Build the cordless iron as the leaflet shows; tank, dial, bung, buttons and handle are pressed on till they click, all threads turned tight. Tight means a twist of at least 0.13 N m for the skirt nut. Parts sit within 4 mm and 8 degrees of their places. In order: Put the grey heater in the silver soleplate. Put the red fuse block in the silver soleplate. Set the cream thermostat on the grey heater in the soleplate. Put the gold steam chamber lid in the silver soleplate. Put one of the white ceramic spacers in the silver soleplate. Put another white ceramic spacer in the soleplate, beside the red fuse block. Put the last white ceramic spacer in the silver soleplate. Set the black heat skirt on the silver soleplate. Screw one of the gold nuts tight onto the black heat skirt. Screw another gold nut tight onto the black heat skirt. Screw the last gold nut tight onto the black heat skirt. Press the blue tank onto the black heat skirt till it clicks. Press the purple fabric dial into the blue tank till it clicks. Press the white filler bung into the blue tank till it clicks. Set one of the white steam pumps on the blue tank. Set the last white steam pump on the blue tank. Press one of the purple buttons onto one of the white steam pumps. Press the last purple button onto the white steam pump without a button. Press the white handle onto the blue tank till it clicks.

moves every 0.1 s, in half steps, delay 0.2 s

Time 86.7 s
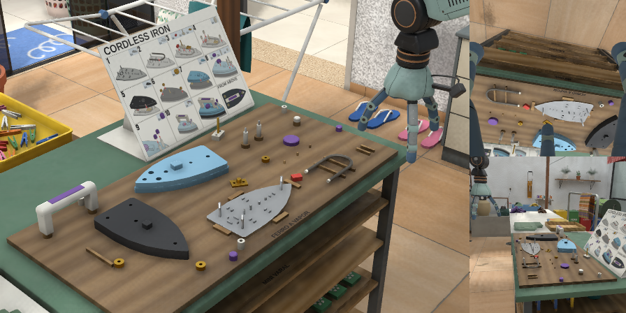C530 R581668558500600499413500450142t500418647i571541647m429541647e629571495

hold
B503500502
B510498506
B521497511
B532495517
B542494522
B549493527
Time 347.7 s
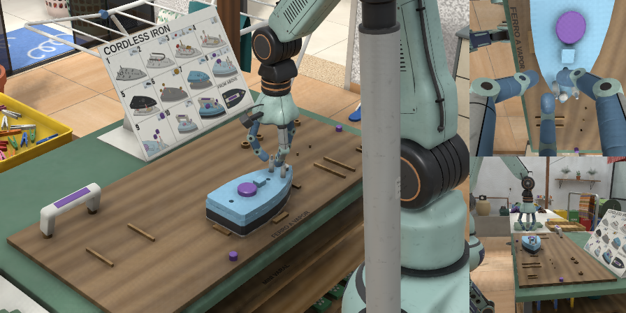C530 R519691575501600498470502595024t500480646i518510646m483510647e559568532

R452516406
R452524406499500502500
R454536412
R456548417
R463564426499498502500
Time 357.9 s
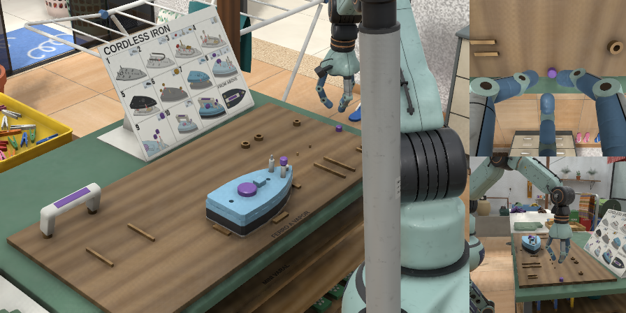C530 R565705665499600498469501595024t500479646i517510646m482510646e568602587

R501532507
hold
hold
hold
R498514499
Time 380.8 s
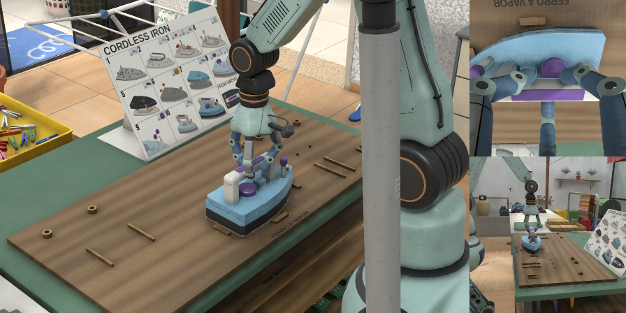C530 R509696574501600499404500471036t500475647i522512647m475514648e553570534

Rt500492500i507505500m495503499
Rt500492500i505504500m497501499
Rt500496500i502502500m499500499
Rt500499500
Rt500501500
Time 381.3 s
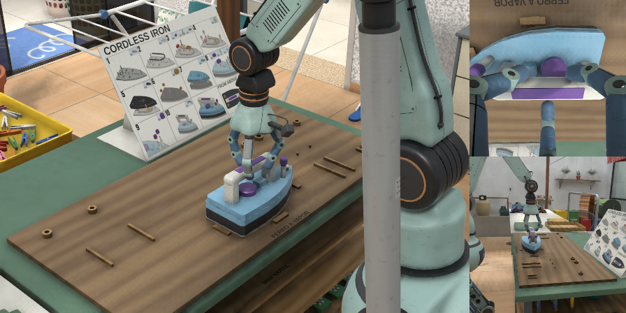C530 R509695574501600499404500471051t500466647i529516647m471517647e553569534

R500496500t500495500i506503500m495503500
R500478500t500494500i506504500m494503500
R502454501m495503500
R508428508
R515412515
R527410532
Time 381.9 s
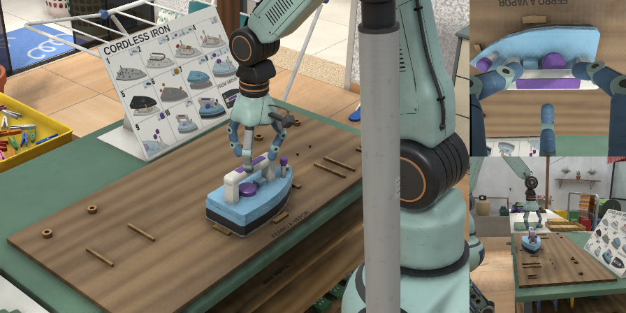C530 R510686575500600500404500471063t500460647i534520647m466520647e559567530

R541418547
R552436560
R560450571
R564466577
R567478580
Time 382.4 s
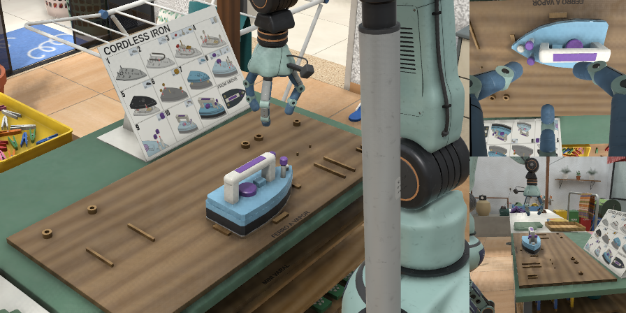C530 R519667586500600499404499471064t500460647i534520647m465520647e566565524

R567490580
R566498578502500496500
R557504565
R540506548
R520504524
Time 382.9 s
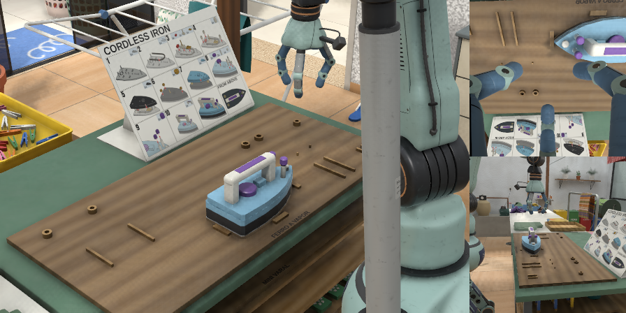C530 R537663607500600499404500471064t500460647i534520647m465520647e565566531

R506502507
hold
hold
hold
hold
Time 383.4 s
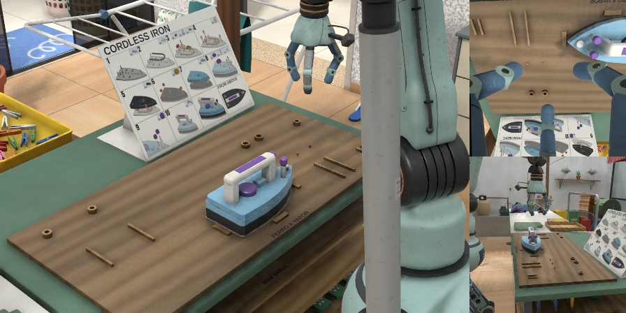C530 R541663611501600500404501471064t500460647i534520647m465520647e564567535

hold
hold
hold
hold
hold
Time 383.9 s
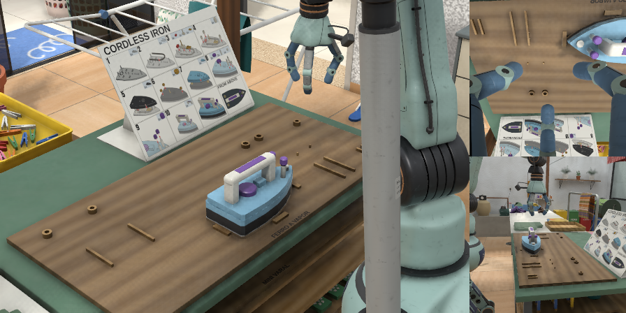C530 R541663611501600500404501471064t500460647i534520647m465520647e564567535

hold
hold
hold
hold
hold
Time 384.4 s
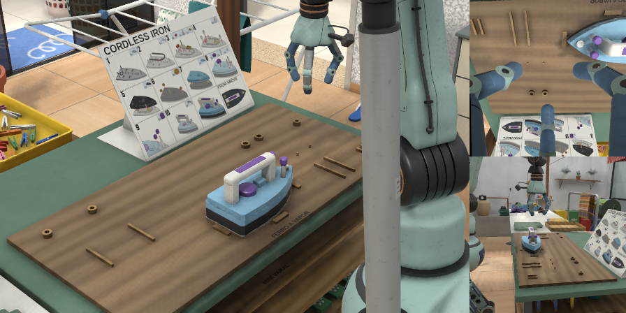C530 R541663611501600500404501471064t500460647i534520647m465520647e564567535

done
